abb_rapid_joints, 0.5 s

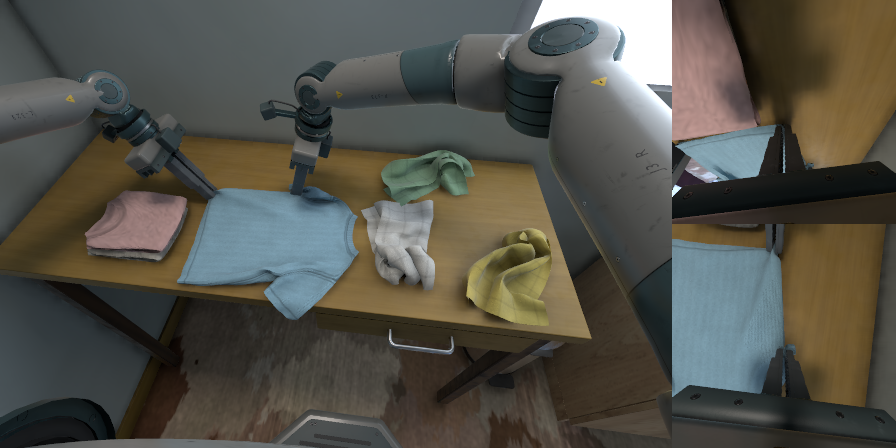R joints 93 -3 -113 70 -73 56 -23, 640 163 858, 0 24 -97, 100 0 0, 6. L joints 84 63 -99 91 -66 64 -70, 596 357 866, 0 -47 -88, 100 0 -1, 4. Torso joints 697. Base. Head 7 53. Camera 129 12 1413, 60 7 -80, 12 -99 0
T_ROB_R: MoveAbsJ [93.1,-2.5,-112.8,70.1,-73.2,56.2,-22.7], vmax, fine, tool0;
T_ROB_R: g_MoveTo 6.0;
T_ROB_L: MoveAbsJ [83.8,62.9,-98.9,91.5,-66.3,63.9,-70.1], vmax, fine, tool0;
T_ROB_L: g_MoveTo 4.4;
Set_torso [696.6];
Set_base [0.0,0.0,0.0];
Set_head [7.0,52.7];

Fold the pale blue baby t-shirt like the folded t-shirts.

T_ROB_R: MoveAbsJ [93.8,-2.2,-113.4,72.3,-74.3,55.1,-20.5], vmax, fine, tool0;
T_ROB_R: g_MoveTo 5.2;
T_ROB_L: MoveAbsJ [84.0,63.5,-99.0,92.7,-67.4,63.0,-69.5], vmax, fine, tool0;
T_ROB_L: g_MoveTo 5.5;
Set_base [-0.1,-0.2,0.0];
Set_head [6.9,52.6];
